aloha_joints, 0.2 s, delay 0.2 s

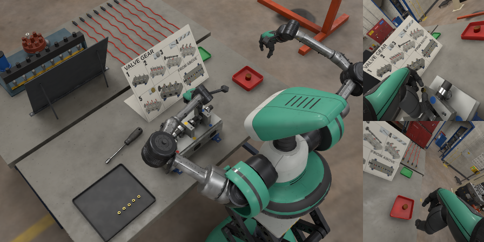R joints 110 87 -75 114 -103 86 -140, 472 -399 250, 0 0 -100, 97 -25 0, 23, tips 15 21 125, 15 73 125, 6 44 74, -10 40 66, -21 39 59. L joints 127 32 -110 112 77 -59 67, 495 -1 152, -2 0 -100, -94 35 1, 8, tips 18 -31 106, 18 -63 108, 6 -44 74, -10 -40 66, -22 -39 60. Torso joints 226. Base. Camera -263 698 1404, 47 -38 -80, -65 -76 -2
[2.212, 0.556, -1.923, 1.956, 1.351, -1.021, 1.163, 0.08, 0.018, -0.031, 0.106, 0.018, -0.063, 0.108, 0.006, -0.044, 0.074, -0.010, -0.040, 0.066, -0.022, -0.039, 0.060, 1.916, 1.514, -1.312, 1.991, -1.799, 1.498, -2.441, 0.24, 0.015, 0.021, 0.125, 0.015, 0.073, 0.125, 0.006, 0.044, 0.074, -0.010, 0.040, 0.066, -0.021, 0.039, 0.059, 0.226, 0.000, 0.000, 0.000]

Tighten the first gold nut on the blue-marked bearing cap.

[2.255, 0.242, -1.940, 1.781, 1.454, -1.526, 2.017, 0.08, 0.018, -0.030, 0.107, 0.018, -0.064, 0.108, 0.006, -0.044, 0.074, -0.010, -0.040, 0.066, -0.022, -0.039, 0.060, 1.918, 1.513, -1.310, 1.991, -1.797, 1.501, -2.442, 0.24, 0.015, 0.021, 0.125, 0.015, 0.073, 0.125, 0.006, 0.044, 0.074, -0.010, 0.040, 0.065, -0.021, 0.039, 0.060, 0.225, 0.000, 0.000, 0.000]
